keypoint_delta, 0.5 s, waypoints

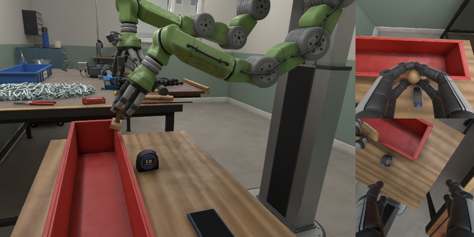R -181 107 923, 1 99 -12, -74 9 66, 126, tips 18 -74 147, 18 74 147, -18 74 147, -18 -74 147. L -163 188 679, -54 82 -20, -34 0 94, 0, tips 18 3 145, 18 -6 146, -18 -5 145, -18 4 145. Camera 1047, 1 28 96, 100 -4 0

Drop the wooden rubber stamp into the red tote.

R500500500500500500500501500t500500500i500500500m500500500r500500500 L391495479510507506509507506t500474481i500538471m500537472r500464473
